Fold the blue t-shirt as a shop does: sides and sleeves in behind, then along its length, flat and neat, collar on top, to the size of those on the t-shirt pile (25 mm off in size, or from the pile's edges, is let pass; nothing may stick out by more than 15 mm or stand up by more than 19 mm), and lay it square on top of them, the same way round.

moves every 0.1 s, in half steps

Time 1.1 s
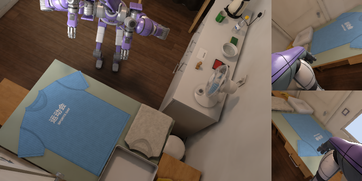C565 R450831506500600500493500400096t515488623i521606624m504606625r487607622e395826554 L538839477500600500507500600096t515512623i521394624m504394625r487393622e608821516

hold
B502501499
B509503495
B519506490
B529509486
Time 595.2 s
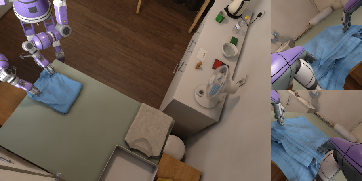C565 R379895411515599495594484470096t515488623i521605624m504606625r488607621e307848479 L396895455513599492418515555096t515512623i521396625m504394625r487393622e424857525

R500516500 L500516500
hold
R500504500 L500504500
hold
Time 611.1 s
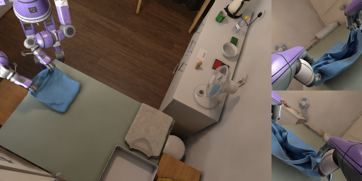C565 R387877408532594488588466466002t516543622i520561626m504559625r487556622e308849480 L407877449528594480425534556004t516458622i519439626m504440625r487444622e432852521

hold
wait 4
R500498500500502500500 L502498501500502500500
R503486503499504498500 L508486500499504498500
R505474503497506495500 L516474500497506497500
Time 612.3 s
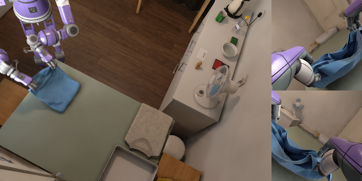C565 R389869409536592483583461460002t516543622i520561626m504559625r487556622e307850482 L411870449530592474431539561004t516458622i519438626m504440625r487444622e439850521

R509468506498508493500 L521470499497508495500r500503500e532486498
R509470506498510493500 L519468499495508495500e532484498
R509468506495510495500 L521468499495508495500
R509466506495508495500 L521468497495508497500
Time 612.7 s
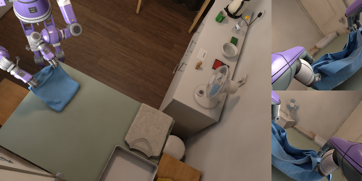C565 R391863411538590478578456456002t516543622i520561626m504559625r487556622e307851483 L416863449531590470437544564004t516458622i518438626m504440625r487445623e446847521

R509468506497508495500 L521470497495508497500
R509470506497508495500 L521468499495508495500i501523491
R510470509498510493500 L522468502495510495500m501511495
R512470511498510493500 L524470502495510497500
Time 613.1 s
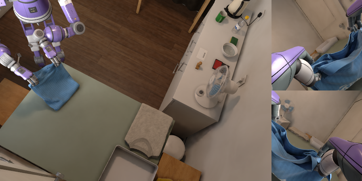C565 R393856412540588474574452452002t516543622i520561626m504559625r487556622e308853485 L420856448532588465442548566003t516458622i516439626m504441625r487445623e452845523

R513468514495510495500 L524468502495510497500
R513468512495510495500 L524468502495508497500
R512468511497510495500 L524470502495508497500e535478509
R512470511497508495500 L524470502495510497500
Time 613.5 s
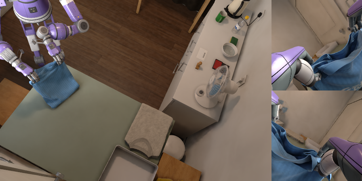C565 R396849414542585469568448448002t516544622i520562626m504559625r487556622e312855487 L426850449531586459448552568003t517458622i516439626m504441625r487445622e459841525

R511470513495508495500 L524468502495510497500
R513470514495510495500 L524468504495510497500
R513468514495510497500 L522468502495508497500
R515466512495510495500 L524468502495508497500
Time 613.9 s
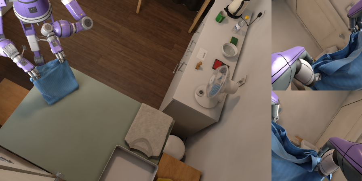C565 R398843417542583463563444446002t516544622i520562626m504559625r487556622e316857489 L430843449530583454454555570003t517458622i516439626m504441625r487445622e466837529

R513468512495510495500 L524470502495510497500
R513470514497510495500 L524468502495510497500
R512468516495510497500 L522468504495510497500
R511468515495510497500 L519468505493510496500
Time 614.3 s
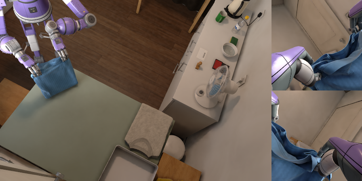C565 R401836419542580458557440443002t516544622i520562626m504559625r487556622e322858490 L435836449529581449461559571003t517458622i516439626m504441625r487446622e472833533

R510468517495510495500e514500502 L521468506493510496500e531474523
R510468517495508495500e504496493 L519468505493508496500e529472522
R510468517493510494500e508496494 L520468503492508498500
R510468517495510497500e510496494 L520468503494510498500
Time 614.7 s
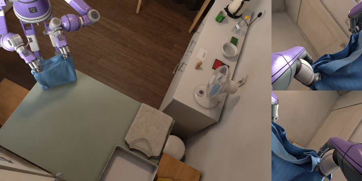C565 R403829423542577452550436442002t516544622i520562626m504559625r487556622e324858490 L439830450527577443467564570003t517457621i516438626m504441625r487446622e478828538

R510468517495508497500e507494487 L521468506495510497500
R511468515495508495500e502492484 L517468505493508496500
R506484510497506497500e501496490 L510482503
L504492501498502499500
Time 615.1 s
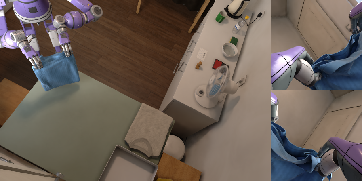C565 R405823425541574447545433441002t516544622i520562626m504559625r487556622e326857488 L443824451526574438472567569003t518457621i516438626m504441625r487446622e482823543

hold
hold
R500498500
hold
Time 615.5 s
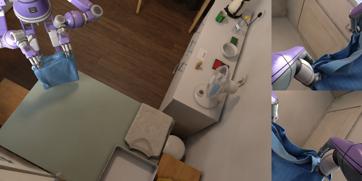C565 R405823425541574447545433441002t516544622i520562626m504559625r487556622e326857487 L443824451525574438473567569003t518457621i516438626m504441625r487446622e482823543

hold
hold
hold
hold
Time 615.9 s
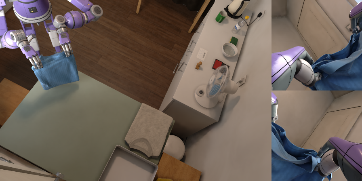C565 R405823425541574447545433441002t516544622i520562626m504559625r487556622e326857487 L443824451525574438473567569003t518457621i516438626m504441625r487446622e482823543

hold
hold
hold
hold
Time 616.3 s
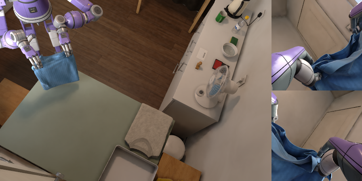C565 R405823425541574447545433441002t516544622i520562626m504559625r487556622e326857487 L443824451525574438473567569003t518457621i516438626m504441625r487446622e482823543

hold
hold
L500498500
R499486502498500499500e506492508 L498484499498500499500e477532509
R499464502e514476516 L498464499496500499500e442562518
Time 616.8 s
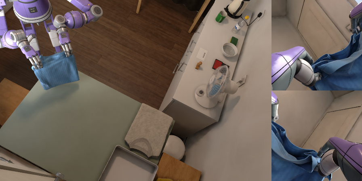C565 R405823425541574447545433442002t516544622i520562626m504559625r487556622e326856488 L443822450525574438473567569003t518457621i516438626m504441625r487446622e480825544

R499450502497500497500e516460525 L499454502e415568525
R500460500e511458528 L501462502e402562526
R501490498502500501500e508474527 L500486500502500501500e400562519
R501510498506500502500e506494518 L502508499e415558511
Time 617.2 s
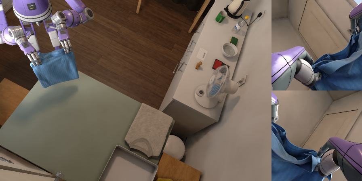C565 R405814425542573446545431443002t516544622i520562626m504559625r487556622e329849493 L443814451525574437473567569002t518457621i516438626m504441625r487446622e462838548

R500514500 L502514499502498501500e453536504
R500502500 Le484514498
hold
hold
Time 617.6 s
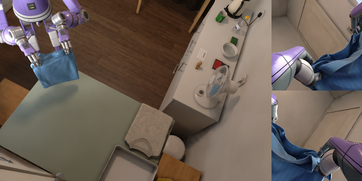C565 R405816425542574447545433441002t516544622i520562626m504559625r487556622e329849494 L443816451525575438472567569002t518457621i516438626m504441625r487446622e456843548

hold
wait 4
R500500506498502501500 L501498504498502499500
R503502513498504501500e494502500 L502498509498504499500
R503502519498504499500e489502501 L505498514498506499500
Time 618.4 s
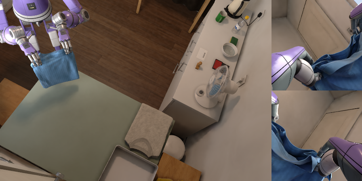C565 R405816427540574446545433441002t516544622i520562626m504559625r487556622e329850494 L443816451524574437473567569002t518457621i516438626m504441625r487446622e456843550

R503500521498504499500e491502504 L506500516498506499500
R502500525498506499500e491502504 L508500519496506499500
R501502529498506499500e485502502 L510502519496508499500
R502502533499508498500e485502500 L511502521496508499500
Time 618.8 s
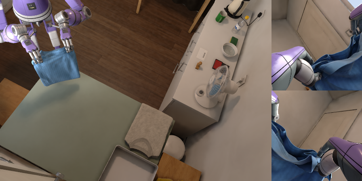C565 R406817432539573444542432441002t516544622i520562626m504559625r487556622e326850495 L445817455522573435477569569002t518457621i516438626m504441625r487446622e460842557

R503500536497508497500e487500501 L510500523498510499500
R505502538496508499500e489500501 L512502526498510499500
R504502542496508499500e495502503 L512500526496510499500
R505504543499508498500e505508512 L512502526496510499500
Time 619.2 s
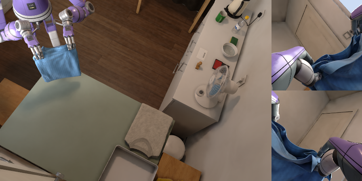C565 R406817440536571440538430440002t516544622i520562626m504559625r487556622e324850495 L447817460517571432483570569002t518457621i516438626m504441625r487446622e465839566

R505502545499510498500e509508513 L513502528496512499500
R506500547496510499500e508502508 L513502530496512499500
R506502547496510499500e506500502 L513502530496512499500
R506504547496510499500e508500500 L513504528496512501500
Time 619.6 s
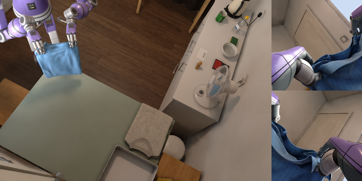C565 R407817449533569436532428439002t516544622i520562626m504559625r487556622e326851497 L449817466512569429489572568002t518457621i516438626m504441625r487446622e470833579

R504502549496510499500e515506512 L513502528496512501500
R506502549496510499500e524512527 L513502530496512499500
R508504550497510497500e526514534 L513502530496512499500
R506502549497510497500 L513502530496512499500
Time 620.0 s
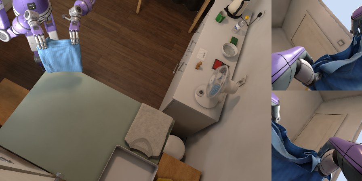C565 R408818459529567432527426439002t516544622i520562626m504559625r487556622e330853501 L451818472505567426495574567002t519457621i516438626m504441625r487446622e473826591

R506502549496510499500 L513502530496512501500
R506502547498510499500 L511502528496512501500
R507502545496510499500 L512502526496512501500
R507504543496510499500 L510502525496510499500
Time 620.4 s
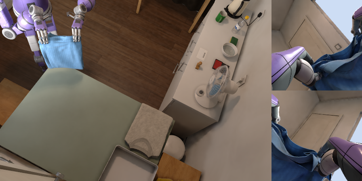C565 R409818469525565428522424439002t515544622i520562626m504560625r487556622e335855509 L454818478498565424501576565002t519457621i516438626m504441625r487446622e474817601

R508504541496508499500 L508502525496510499500
R506502539498508499500e519502522 L509502523496510499500
R506502539498508499500e520500518 L509502523498510501500
R507502535498508499500e520496503 L509502521498508501500
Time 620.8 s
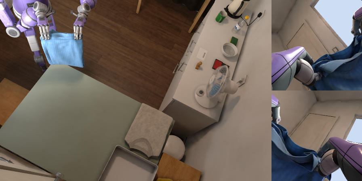C565 R410819478521563425517422439002t515544622i520562626m504560625r487556622e339856514 L455818483493563423506578563002t519457621i516438626m504442625r487446622e473811608

R506502533498506499500m500489495e519494490 L508502519498508499500
R505500528498506499500e520492487 L506502516498508499500
R504502524498506499500r500498500e519494490 L505502514498506501500
R503502519498504499500e517494492 L503500511498506501500
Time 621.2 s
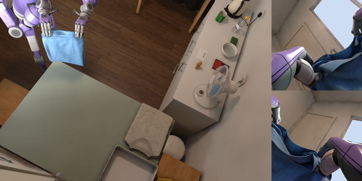C565 R411819484518562423514421440002t515544622i520562626m504560625r487556622e343854512 L456819486488562422509579561002t519457621i516438626m504442625r487446622e473805612

R502502517e512496493 L504500509
R502500509500502500500e509496496 L502500507
hold
L500500500
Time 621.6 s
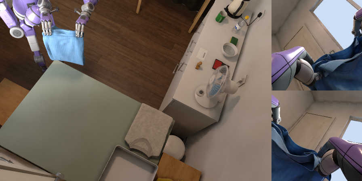C565 R412819486517561423513421440002t515544622i520562626m504560626r487555622e345854511 L457819488487562422510579561002t519457621i516438626m504442625r487446622e473804613

hold
hold
hold
hold
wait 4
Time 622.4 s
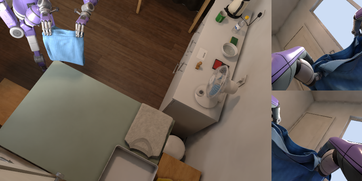C565 R412819486517561423513421440002t515544622i520562626m504560626r487555622e345854511 L457819488487562422510579561002t519457621i516438626m504442625r487446622e473804613

R500500500504500501500e507496496 L500498500504500499500
R500498500508500502500e513494491 L500498500509500498500
R501496498512500503500e519490490 L501498498511500497500
R501498498514500504500e519490490 L501498498513500497500
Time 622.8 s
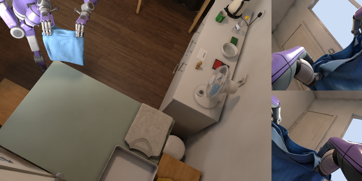C565 R412819486516565426514424436002t515544622i520562626m504560625r487555622e347852510 L457819488488566426511575565002t519457621i516438626m504442625r487446622e475799612

R500498500514500504500e519490490 L500498500515500498500
R500498500514500504500e519490490 L498498499513500497500
hold
L501500498502500501500
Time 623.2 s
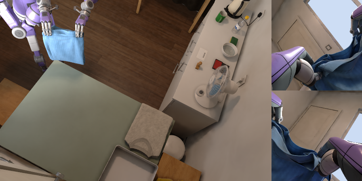C565 R412819486514572432516431430002t515544622i520561626m504560625r487555622e351851508 L457819488489572431512569571002t519457621i516439626m504442625r487446622e478792610

Rt504527486
L500500500
Lt500475487
Ri500478491
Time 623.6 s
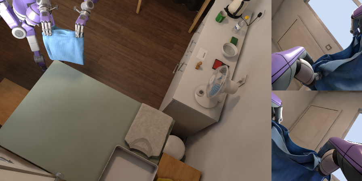C565 R412819486514572432516431430002t515544622i519562626m504560626r487555622e351851508 L457819487489572432512569571001t519457621i516439626m504442625r487446622e478792610

hold
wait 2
Le498504501
Le495510503
Le495516503
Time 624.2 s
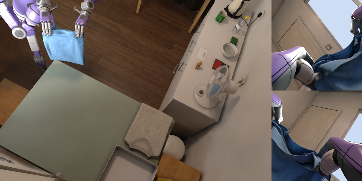C565 R412819486514572432516431430002t514544622i518562626m504560625r487555622e351851508 L457819487489572432512569571001t519457621i516439626m504442625r487446622e478793610

L500498500e493522504
Le491530504
Le488536505
Le484546504
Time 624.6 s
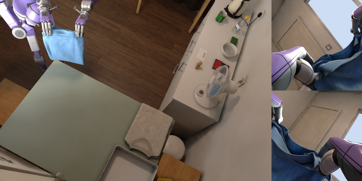C565 R412819486514572432516430430002t514544622i518562626m504560625r487555622e351851508 L457819487489572431512569571001t519457621i516439626m504442625r487446622e476799611

Le479558501
Le472572497
Le463588490
Le455600482
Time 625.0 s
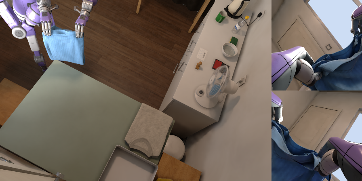C565 R412819486514572432516431430002t514544622i518562626m504560625r487555622e350851508 L457819487489572432512569571001t519457621i516439626m504442625r487446622e470814610

Le445606471
Le440604460
Le434602446
Le432594435
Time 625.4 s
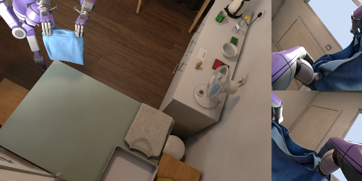C565 R412819486514572432516431430002t514544622i518562626m504560625r487555622e351851508 L457819487488572432512569571001t519457621i516439626m504442625r487446622e458836602

Le431584424
Le428574413
Le428562405
Le442542415
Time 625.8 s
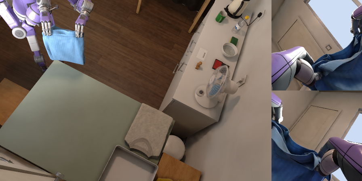C565 R412819486514572432516430430002t514544622i518562626m504560625r487555622e351851508 L457819487489572431512570571001t519457621i516439626m504442625r487446622e443852584

Le468522448
hold
hold
hold
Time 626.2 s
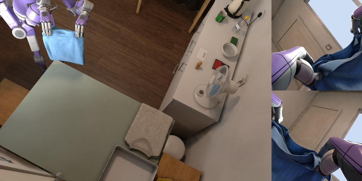C565 R412819486514572432516430430002t514544622i518562626m504560625r487555622e351851508 L457819487489572432512569571001t519457621i516439626m504442625r487446622e439855578

hold
hold
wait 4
B500501499
B501504497
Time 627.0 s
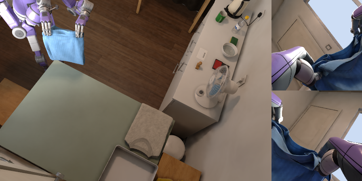C565 R412819486514572432516430430002t514544622i518562626m504560625r487555622e351851508 L457819487489572432512569571001t519457621i516439626m504442625r487446622e439854578

B503509494
L502500501 B504515491
B506520488
B507524485
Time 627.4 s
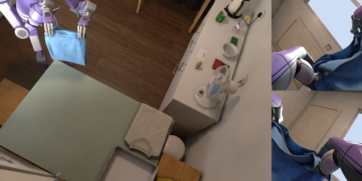C565 R415819485513572432514430430002t514544622i518562626m504560626r487555622e355851509 L461819486487572432514569571001t520457621i516439626m504442625r487446622e445854577

B508528482
B509531480
B510534478
B511536477
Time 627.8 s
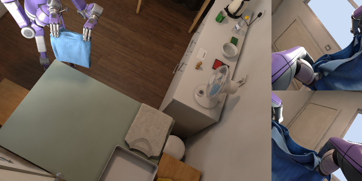C565 R426819484508572431510430429002t514544622i518561626m504560626r487555622e366851511 L471819481483572433518569570001t520457621i516439626m504442625r487446622e459854574

B512538476
B512538476
B512539475
B511538476
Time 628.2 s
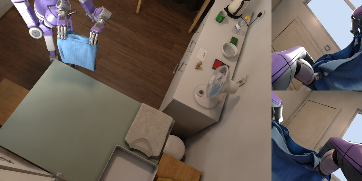C565 R437819481503572431505430428002t514544622i518561626m504560626r487555622e379851513 L482819475478572434523569568001t520456621i516439626m504442625r487446622e477854568

B511536477
B510532479
B509529481
B508526483
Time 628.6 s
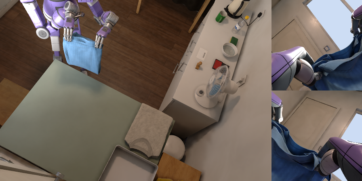C565 R447819478499572431500431428002t514544622i518561626m504560626r487555622e392851513 L491819469474572436527569567001t520456621i516439626m504442625r487446622e492854562

B506522486
B505518489
B503513492
R498500499501500498500 B502508495
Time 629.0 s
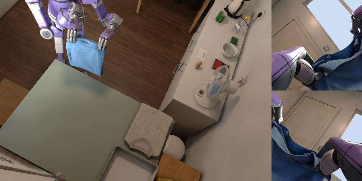C565 R452819476497572431498431428002t514544622i518561626m504560626r487555622e398851513 L496819467472572437529569566001t520456621i516439626m504442625r487446622e501854559

hold
B501503498
B503507496
B505512493
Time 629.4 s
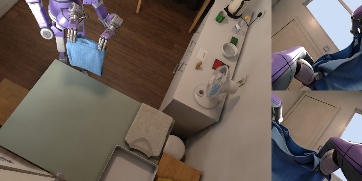C565 R453819476497572431497431428002t514544622i518561626m504560626r487555622e400851513 L497819466472572437530569566001t520456621i516439626m504442625r487446622e503855558

B506517491
B507522489
B509526486
B510529484
